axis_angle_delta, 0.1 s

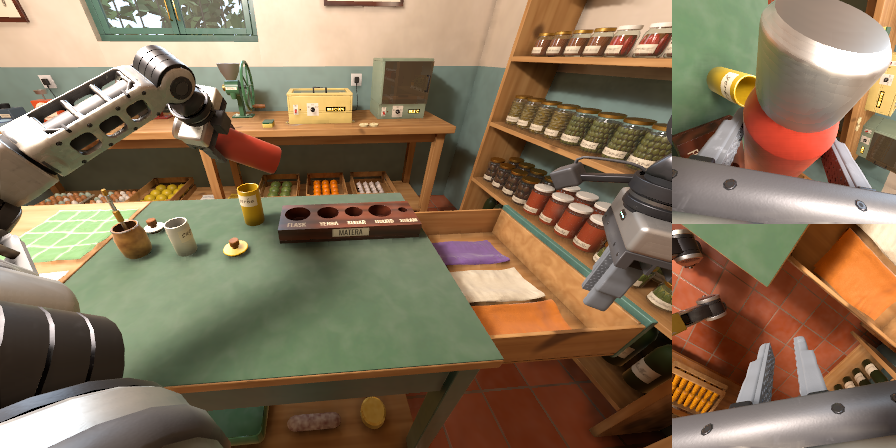R 481 -97 981, 0 -2 -100, 100 -2 0, 22. L 438 603 1060, 58 43 -69, 66 25 71, 69. Base. Head 35 34. Camera 112 52 1233, 67 48 -57, 58 -81 0

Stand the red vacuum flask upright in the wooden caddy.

right position: 0.0 0.0 0.0
left position: 0.8 -1.1 0.0; rotation: 0.69 0.27 -0.67 8.3; gripper: 5.9
